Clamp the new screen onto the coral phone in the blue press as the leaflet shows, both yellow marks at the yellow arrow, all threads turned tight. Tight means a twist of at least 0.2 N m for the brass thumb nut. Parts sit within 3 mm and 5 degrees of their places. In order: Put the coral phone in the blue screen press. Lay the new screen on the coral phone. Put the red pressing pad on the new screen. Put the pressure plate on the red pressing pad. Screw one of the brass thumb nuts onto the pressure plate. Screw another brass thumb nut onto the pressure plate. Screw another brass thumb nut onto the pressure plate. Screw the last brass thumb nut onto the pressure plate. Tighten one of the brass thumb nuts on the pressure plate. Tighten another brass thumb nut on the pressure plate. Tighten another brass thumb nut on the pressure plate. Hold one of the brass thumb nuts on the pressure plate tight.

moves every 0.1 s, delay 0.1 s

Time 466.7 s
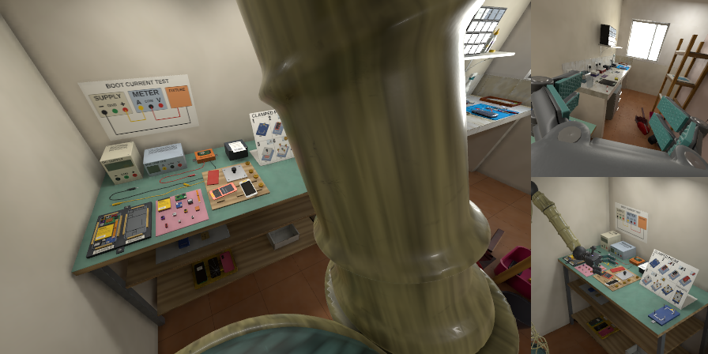C539 R589555392579507561560513421112e493463292

hold
Re508496499
Re522490498
Re530487497
Re530488497
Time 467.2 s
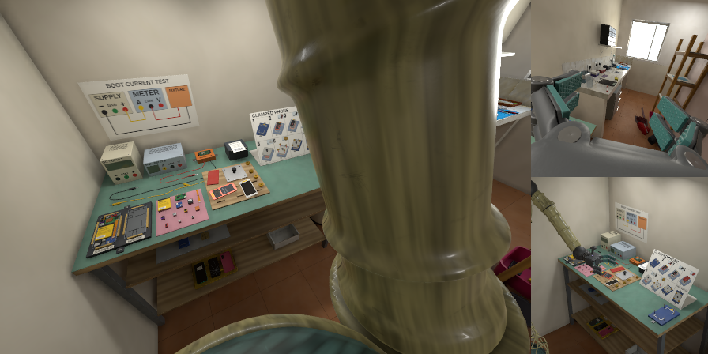C539 R589555392579507561560514421112e501459291

hold
R499499500
hold
hold
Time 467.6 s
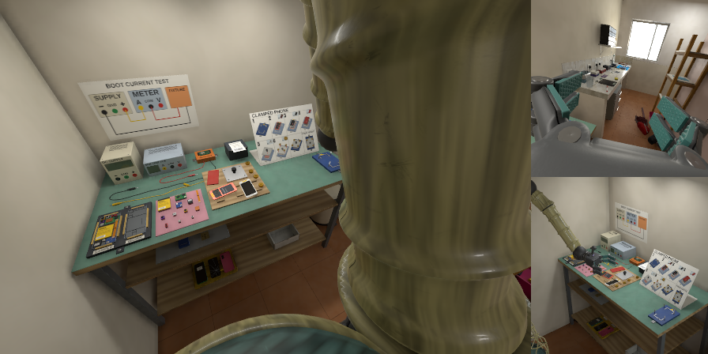C539 R589555392579507561560513421112e505458291

hold
B500500496
B500500484
B500500467
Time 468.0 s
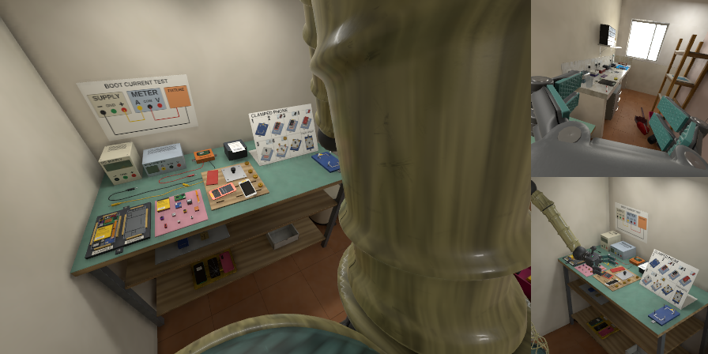C539 R589555392579507561560513421112e505458291

R502500499 B500500452
R503500499 B500500442
B500500439
B500500443
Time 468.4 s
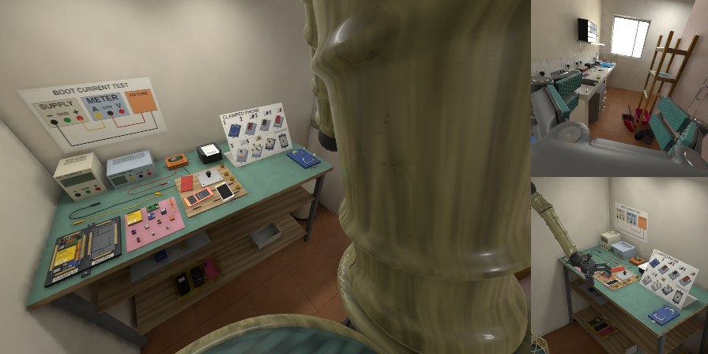C539 R589555392579507561560514421112e505458291

B500500455
B500500470
B500500487
R497500500
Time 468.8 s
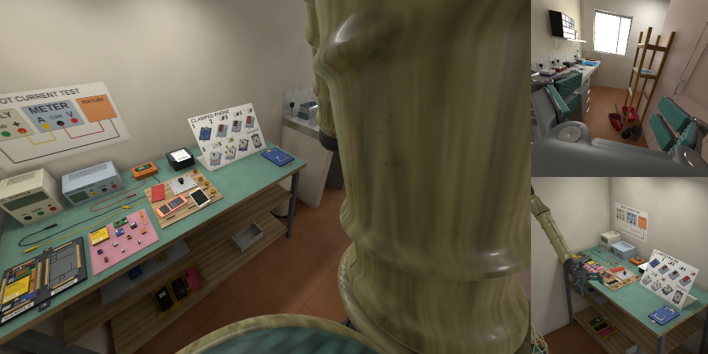C539 R589555392578507562560514421112e505458291

hold
hold
R500499500
hold
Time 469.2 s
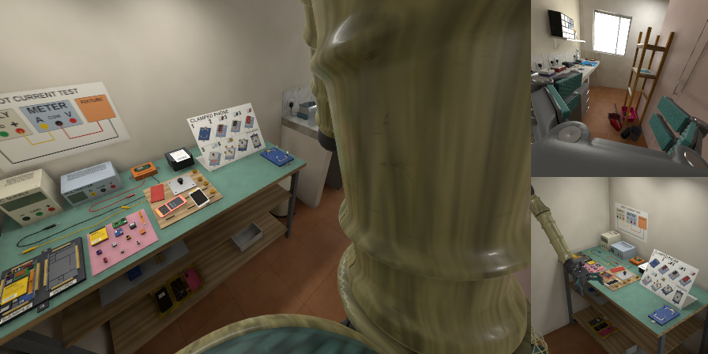C539 R589555392579507561560514421112e505458291

hold
hold
hold
R492503500500500501460
R482507500501500503460
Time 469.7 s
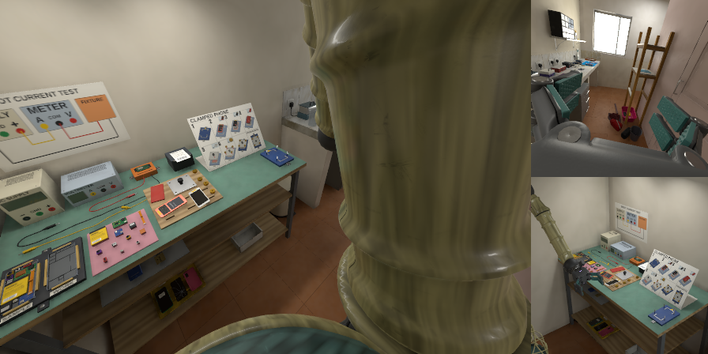C539 R588556392579507561560514421112e504458291

R471511501502501506461
R462514501503501510500
R456517501504502516500e491500485
R452519501506504521500e499496484
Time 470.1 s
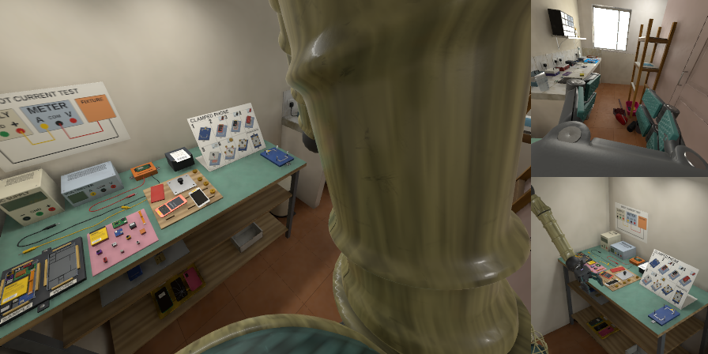C539 R572562392578517560555527421072e498460287

R451520502507505525500
R450521503506506526500
R450521502506508526500e516493495
R450520501506509526500e521493501
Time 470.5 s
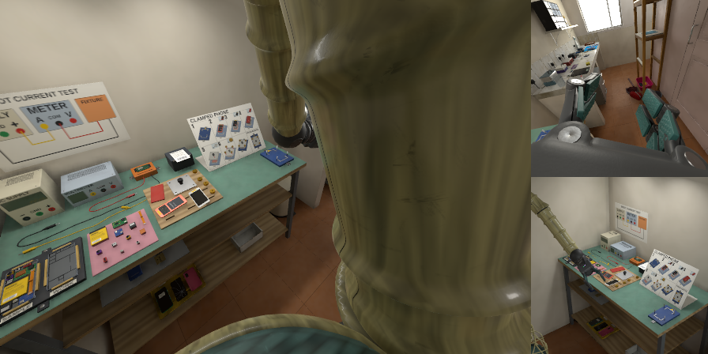C539 R552570393574536557536549421072e500458283

R451520502505510526500e521494506
R451520502505511526500e520496511
R450520502505513525500e519497515
R450520502504514524500
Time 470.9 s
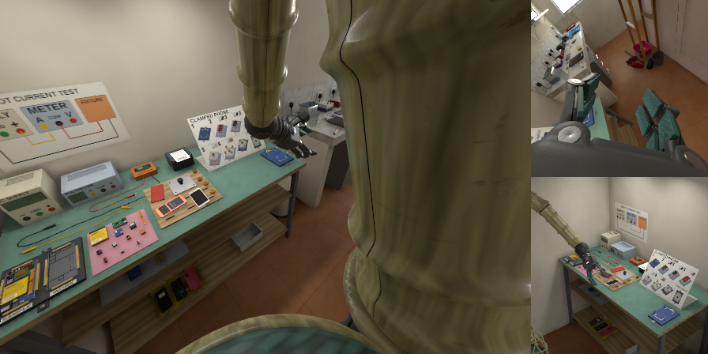C539 R530579393564559549501564423072e507456287

R451521502502514524500
R450521502502516524500
R450520502501517523500e511505526
R449520502501518522500e511506529
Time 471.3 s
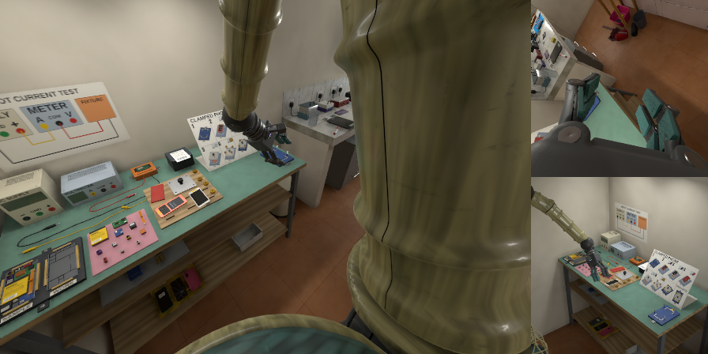C539 R504589394549579537456559432072e510458296

R450521501500519521500
R450520502499519521500
R450520502497520520500
R450520501496521519500
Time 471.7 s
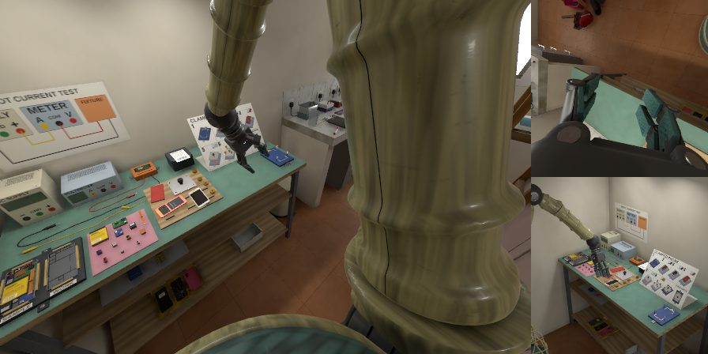C539 R485597395534590526427543447072e511462309

R450520502496521518500
R450520502495521517500e501517533
R449520502494522517500e501519535
R451520502493523516500e499520534
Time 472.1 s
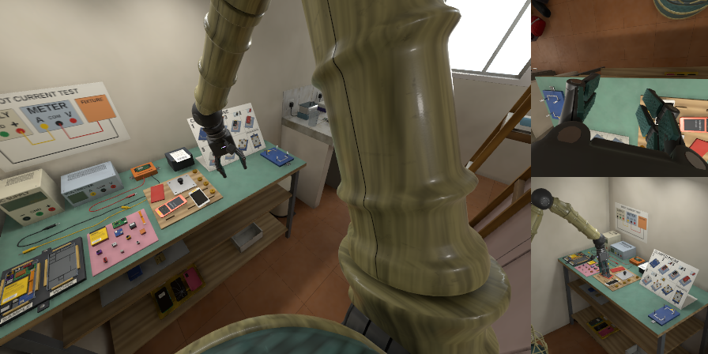C539 R459607395513599509404515477072e510469322

R451520502491523515500
R450520501490522514500
R450520502489522513500
R450520502489523512500
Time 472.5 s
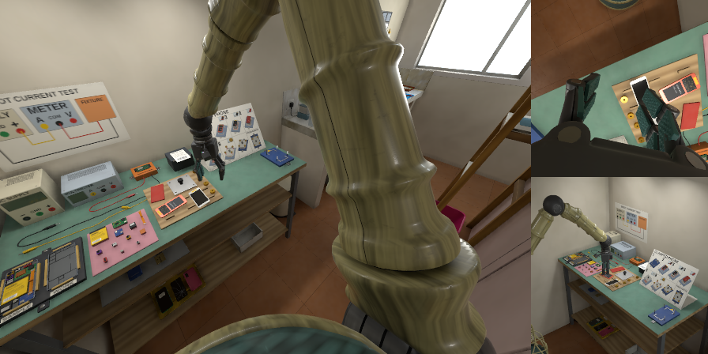C539 R437616396493600493401494510072e506480337

R451520502488523511500
R451520501486522511500
R452522501485521510500
R454524500485520508500
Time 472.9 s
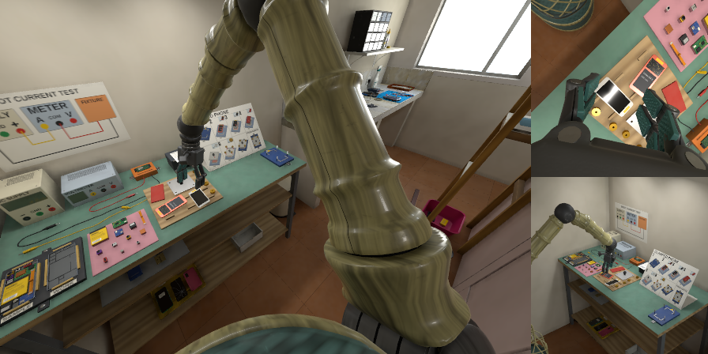C539 R417624396476595480410486541072e501494349

R459523498488516506500
R465523497491512505500e492532521
R472522497493508504500e492528517
R479522496495506503500e490524512
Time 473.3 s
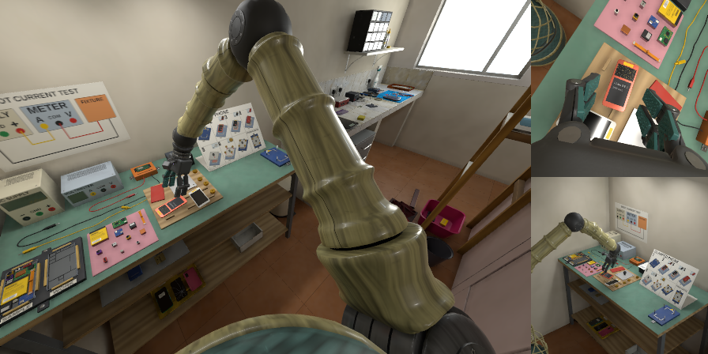C539 R398635394463588470423489562072e495508358

R485519496e492517507
R491515495
R497507497
R500502499
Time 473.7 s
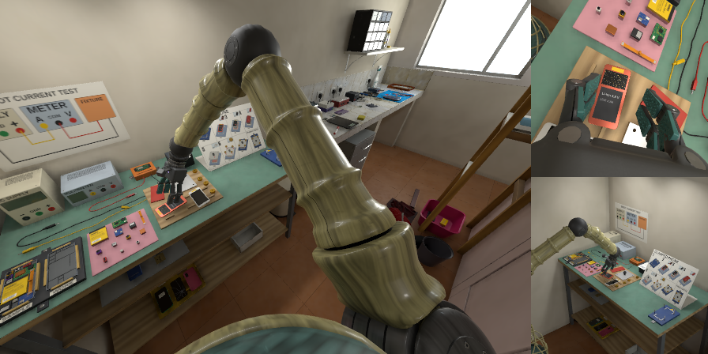C539 R394641393461587469425489565072e493513360

hold
hold
R501503497501500501500
R502507494502500503500
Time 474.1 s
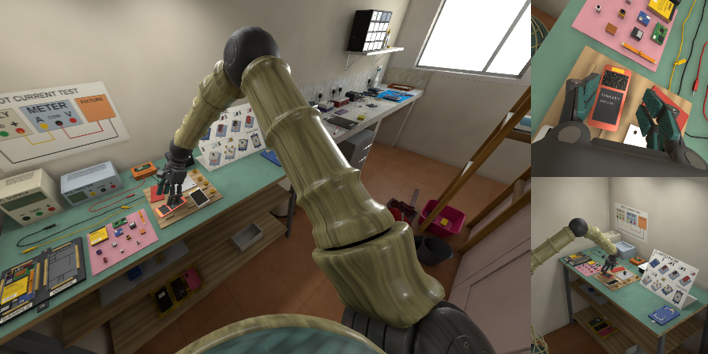C539 R394641393461587470425488565072e493513360

R503510493502501504500
R502510493502501503500
R500509495502500502500
R498507497
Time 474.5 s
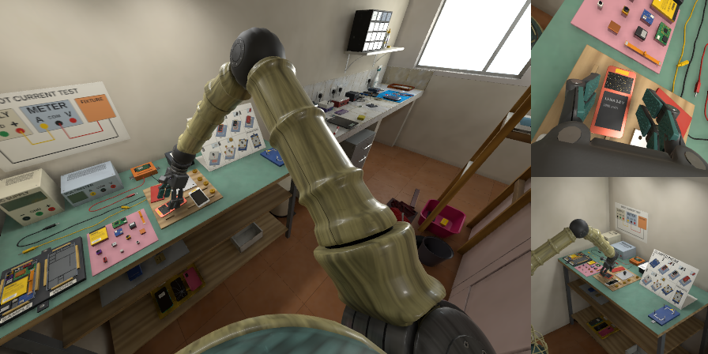C539 R395646390456586473426482565072e496514362

R498504498
hold
hold
R500500499500500500478
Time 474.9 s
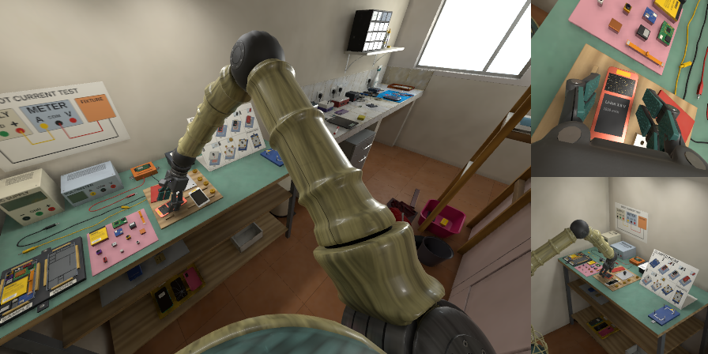C539 R394647389456586473426482565072e495515362

hold
R500500500
hold
hold
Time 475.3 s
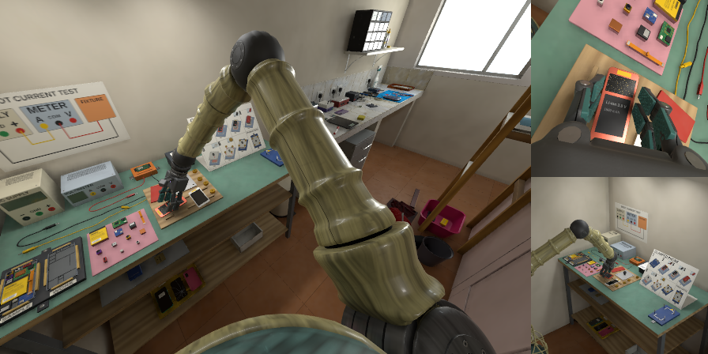C539 R394647389456586473426482565057e495515362

hold
R500491500500500500490
R501481501
R505472504500502500500
R512467508500504499500
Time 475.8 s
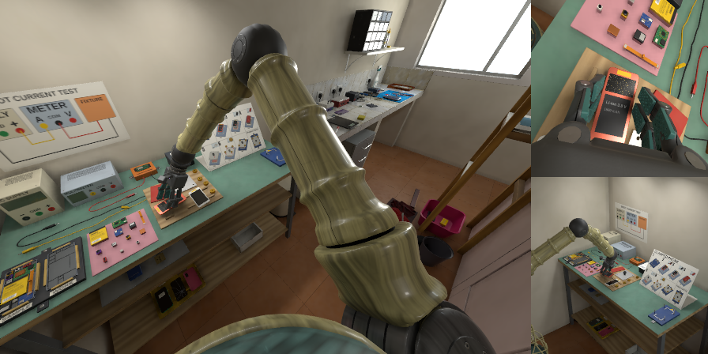C539 R395640390456586474427482566057e497510360

R523470518499508499500
R532476527498511499500
R537484531498514499500
R540491533498516498500
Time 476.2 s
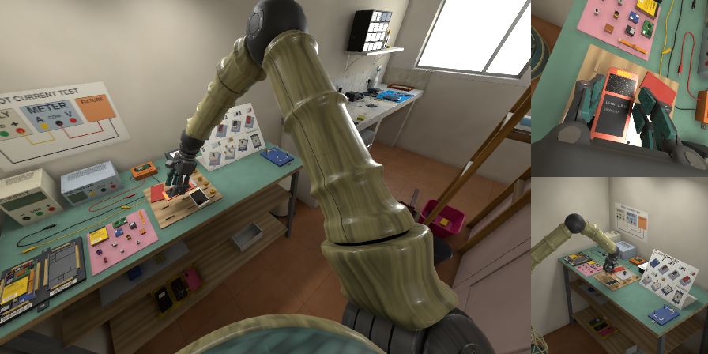C539 R408629401453586479438485577057e507501358

R541495533498517498500
R540497533499517499500
R541500534499517499500
R541500534498516499500
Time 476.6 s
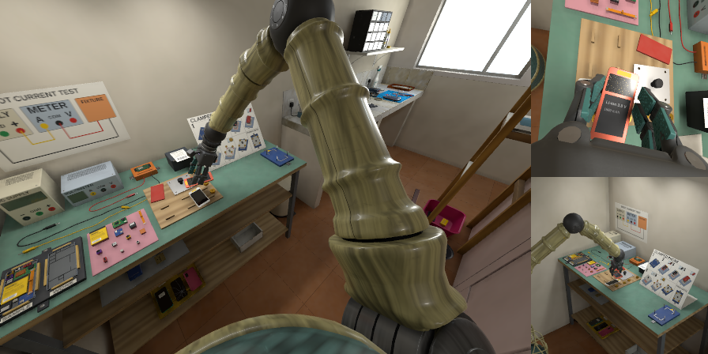C539 R429628418450586491463488592057e518498358

R541499534498517499500
R540499533498517499500e519498503
R540499532498517499500e518499503
R541500533498517499500
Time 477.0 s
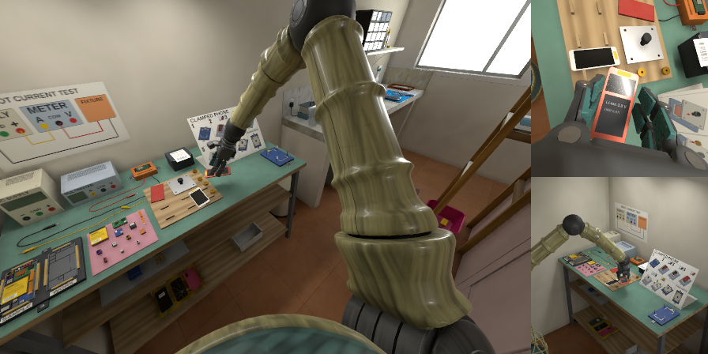C539 R445628431450586499485492599057e527497360

R540499534498517499500
R541499534498517500500
R541499533498516500500
R541500533498517500500
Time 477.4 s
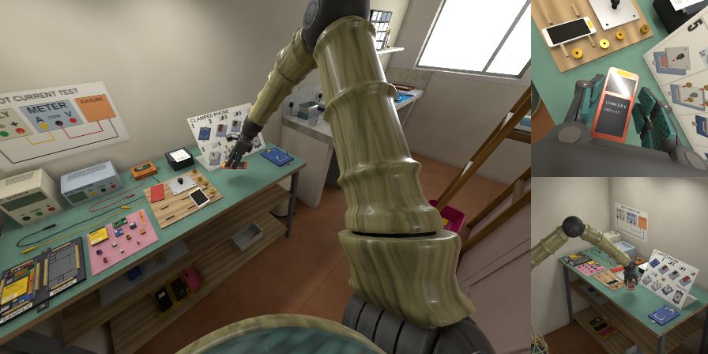C539 R465628448451586510514497599057e533498361

R541500534498517500500
R540500533499517500500
R541499533499517500500
R541499533498517500500
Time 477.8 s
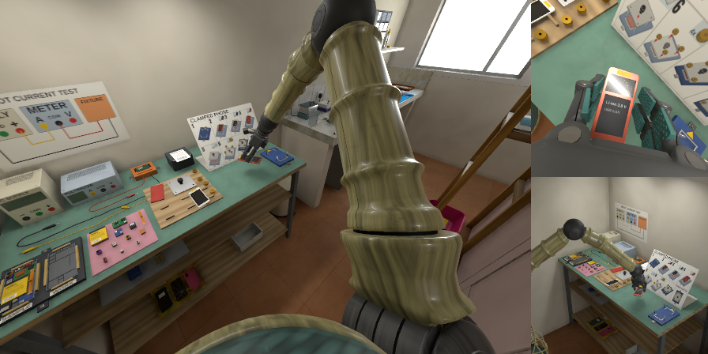C539 R482628461454587519536499593057e537500363

R540499533498517501500
R540499533499517501500
R541500532499517501500
R541501532499517501500
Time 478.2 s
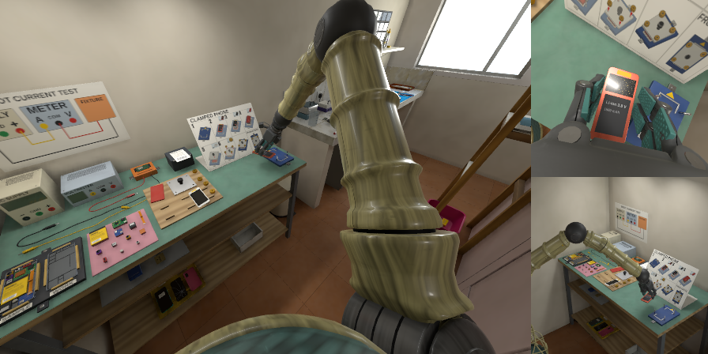C539 R500628476458587527559503581057e539504366

R540502533499515501500e507515511
R538504531499513501500e508518512
R532507526500510500500e507518511
R525510520500506500500e506518510
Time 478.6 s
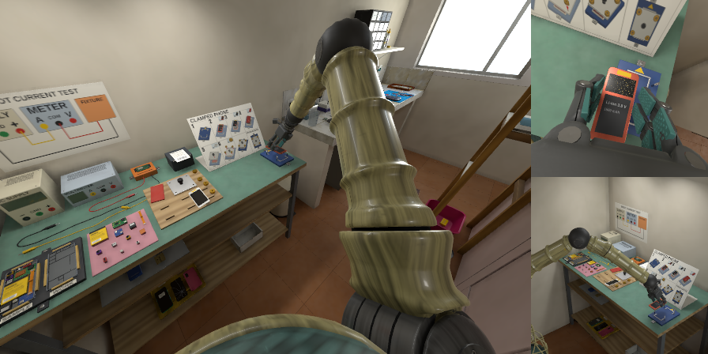C539 R517630489463587533574506567057e542512371

R515511512500503500500
R506511504
R501506501
hold
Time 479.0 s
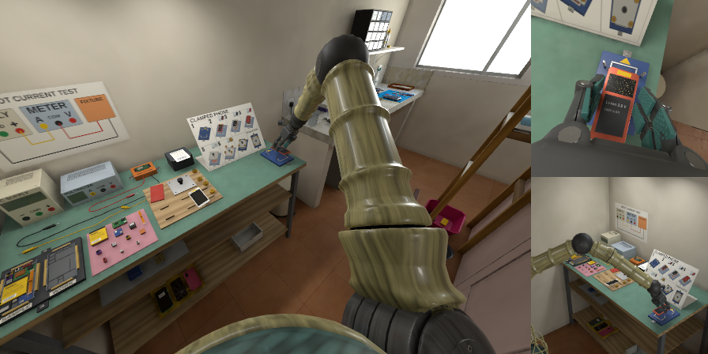C539 R521635493463587534575506565057e543517374

hold
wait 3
R499498498
hold
hold
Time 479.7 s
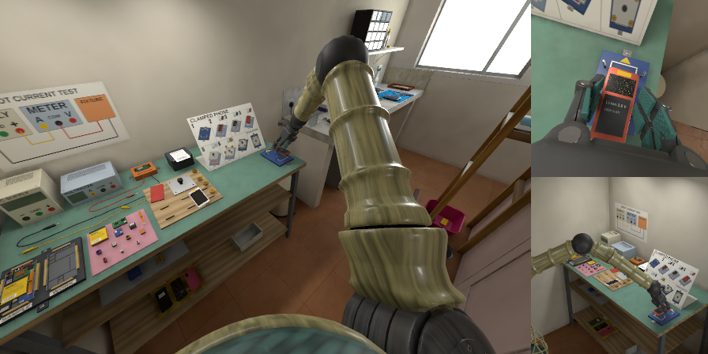C539 R521635493463587534575506565057e543517374

hold
R495504503
R491508507
R488513510501500500500
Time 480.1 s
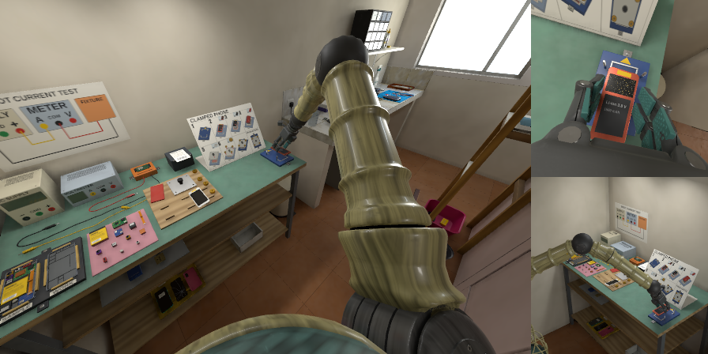C539 R520636494463587534575506565057e542519375

R488515510
R492516506
R496514502
R499511500
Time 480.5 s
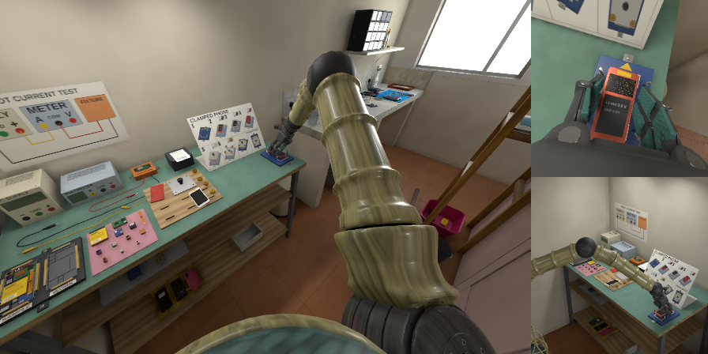C539 R516643498463586535575506566057e540526378

R500507499
R499503500
R498500501
R498501502
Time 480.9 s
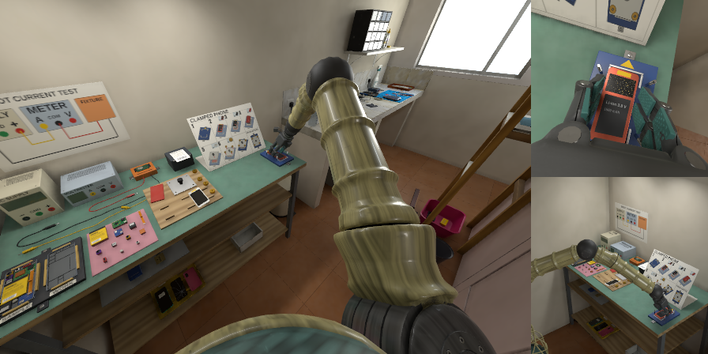C539 R516646498463586535575506566057e540528379

hold
R500499502
R501499502
R501499502
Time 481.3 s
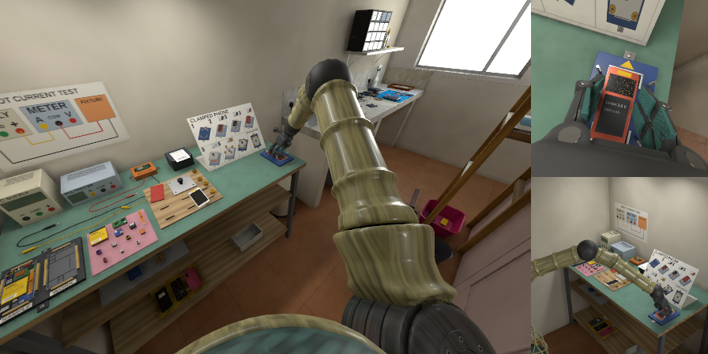C539 R516646499463587534575506566057e539529379

R501500502
R500500501502500499500
R500501500
R499501499503500499500
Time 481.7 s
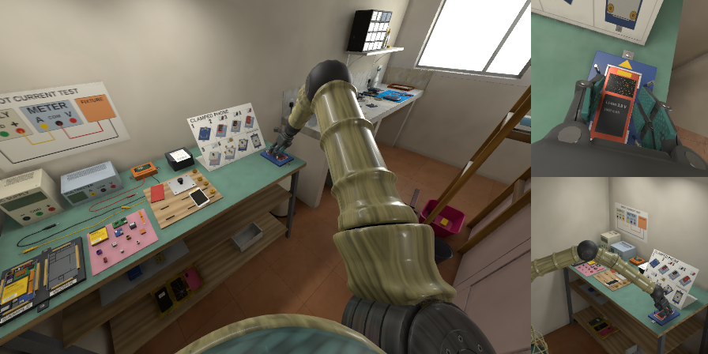C539 R516647499464586536575504566057e540528380

R499501499503500499500
hold
R499500500500500500510
R499500500500500500509
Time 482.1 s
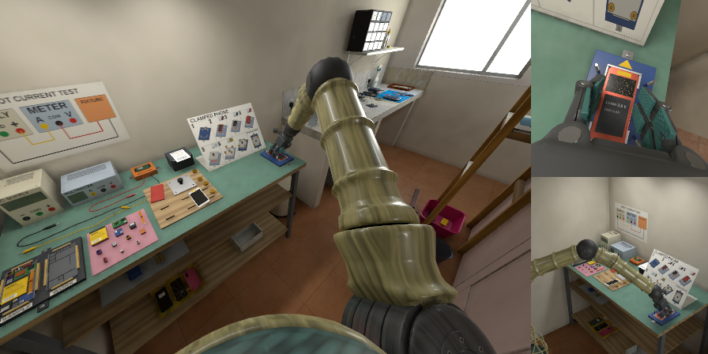C539 R516647499465586538575501566057e540527379

hold
hold
R500499499
hold
hold
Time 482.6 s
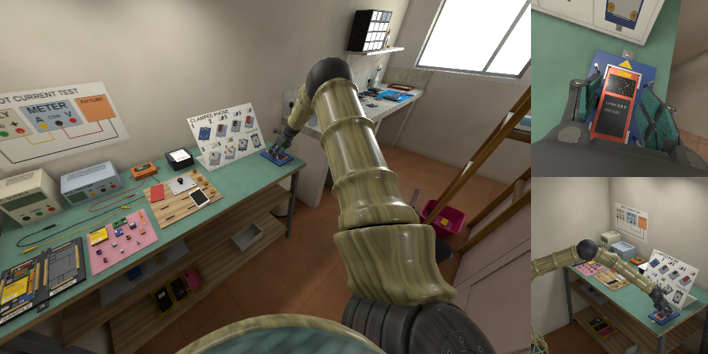C539 R516647499465586538575501566066e540527379

hold
R500490498
R501481497
R498472492
R492468486500500500505
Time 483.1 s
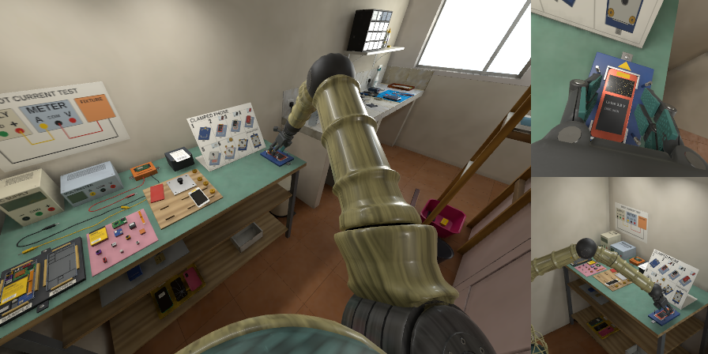C539 R516642498465586538575501566066e540522376

R482470476
R474477467
R468485463
R465492461
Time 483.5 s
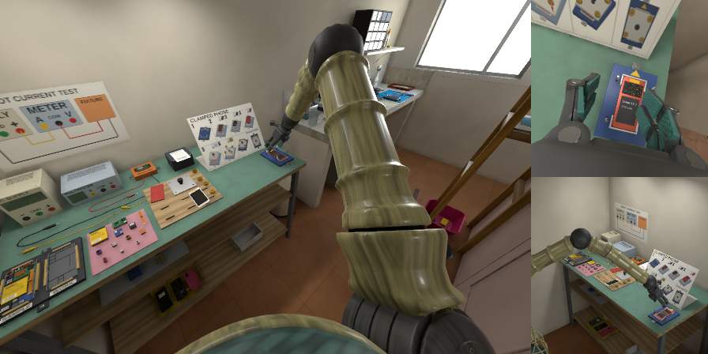C539 R508630486465585539576501565071e536507368

R463497461499500499500
R464499462
R463501462
R463502461500500500500
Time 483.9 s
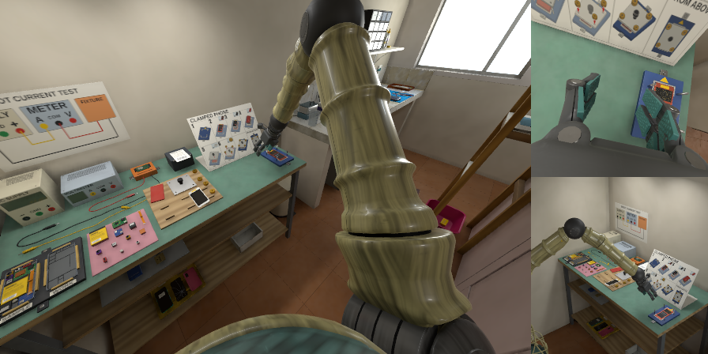C539 R492629469466586538576501565071e528497360

R464501462
R464501461
R463502462
R464502462
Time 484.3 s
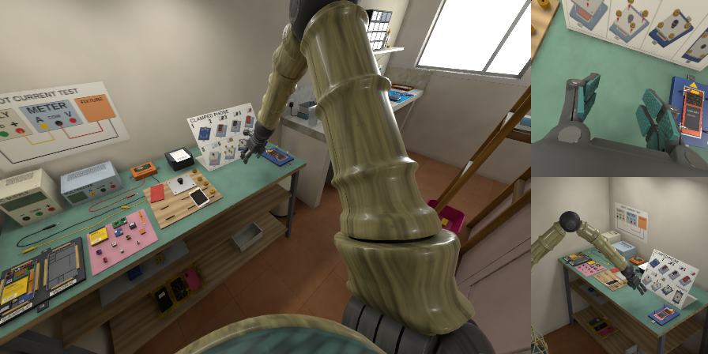C539 R475630452466586539576500565071e522491353

R464502462
R463501461500500499500
R464501462
R463502461
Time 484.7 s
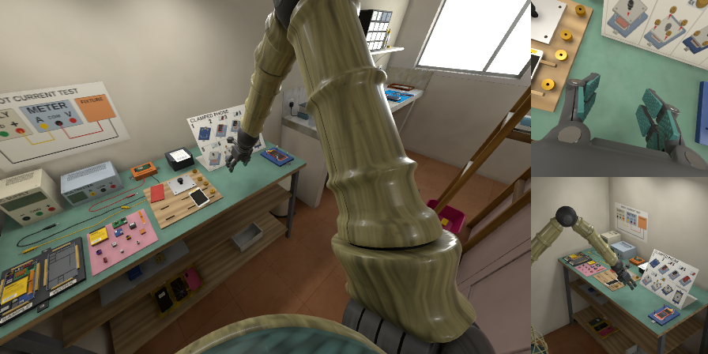C539 R459631435467586539576500565071e512487346

R464502462
R465502463499500500500
R463504463
R462506464
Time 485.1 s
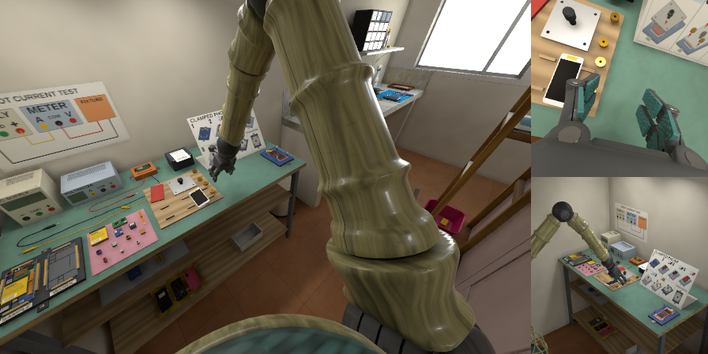C539 R443632418468586539576500565071e501484339

R464509468500500500500
R467512474
R471515482
R477518490
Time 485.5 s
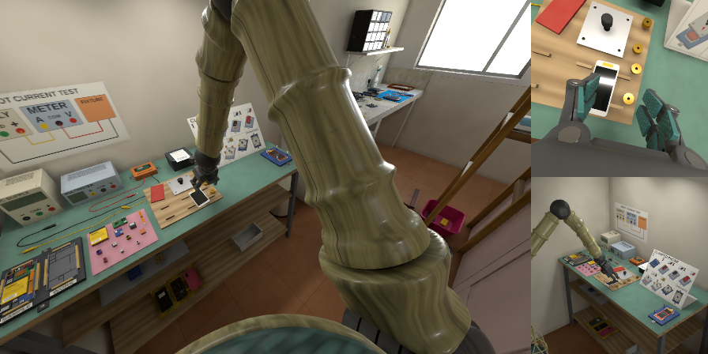C539 R428637405468586539577499564071e491487336

R485518497e488514509
R492513503e494512509
R496506503
hold
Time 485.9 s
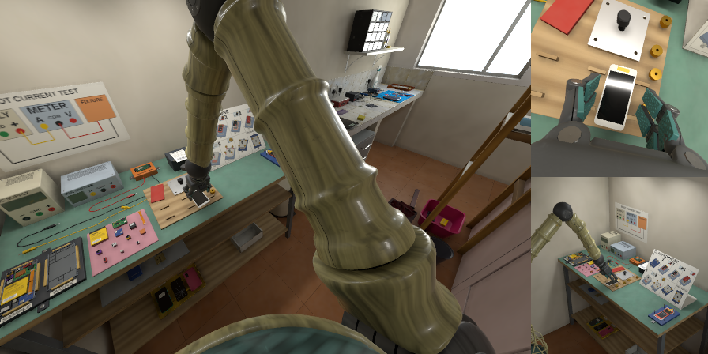C539 R422644405468586539576500564071e487492338

hold
hold
hold
R501501500
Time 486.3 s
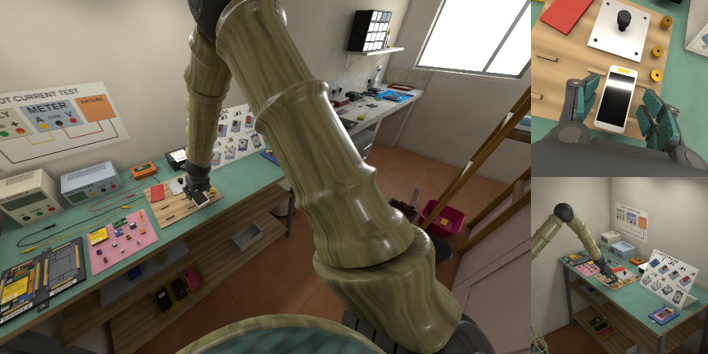C539 R422644405468586539576500564071e487492339

hold
hold
hold
R498504502
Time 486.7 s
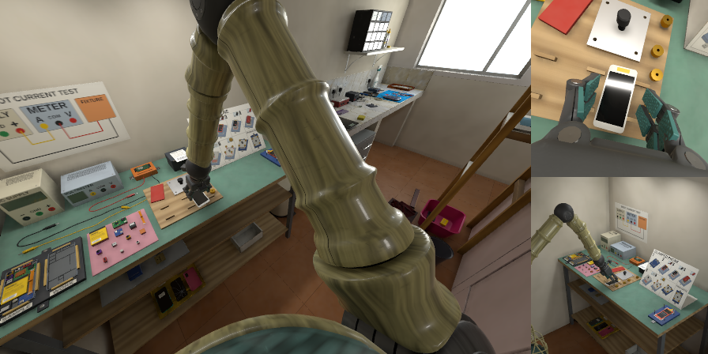C539 R422644405468586539576500564071e487492339

R496508503
R496509504500501500500
R496508504
R497508503
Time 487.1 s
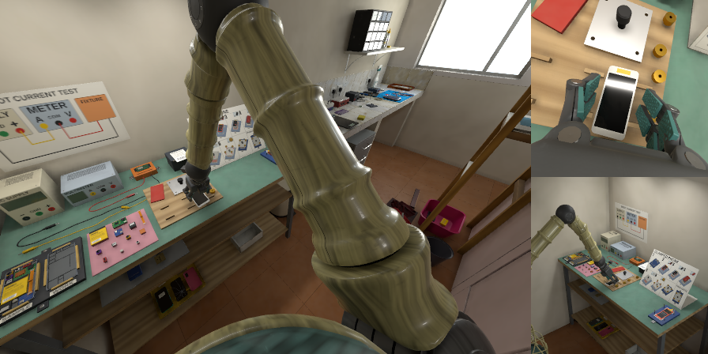C539 R420648407468586539577500564071e486496342

R497507502
R498504502
hold
hold
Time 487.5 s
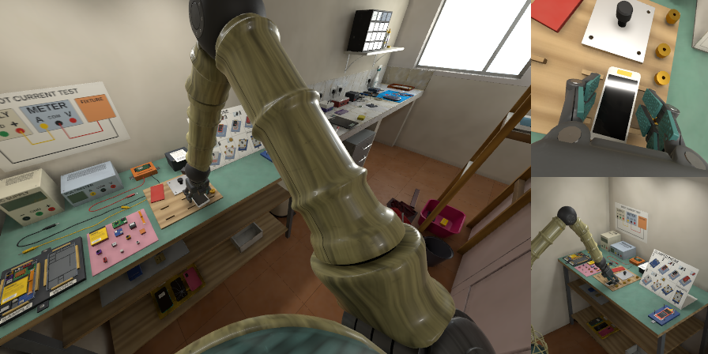C539 R419650407468586539577500564071e485498343

R500500500500500500479
hold
hold
hold
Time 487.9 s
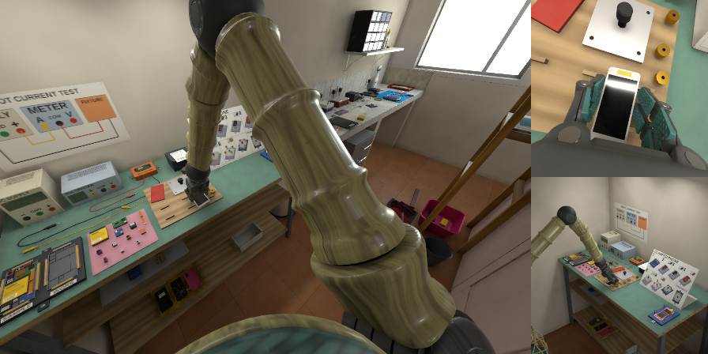C539 R419649407468586539577500564056e485497343

hold
R500502501500500500492
hold
hold
R500493501
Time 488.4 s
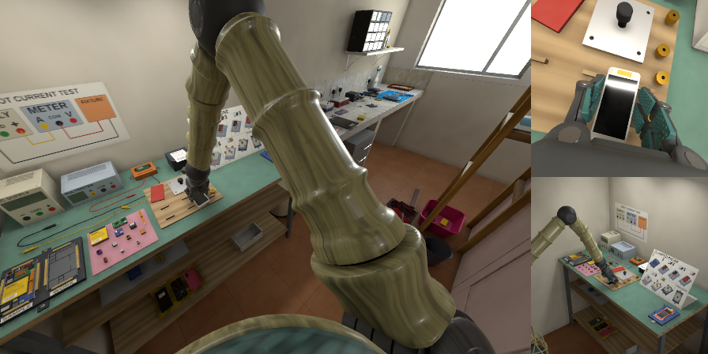C539 R420649407468586539577500564056e485497343

R501482502
R505471505
R512466509
R523469520
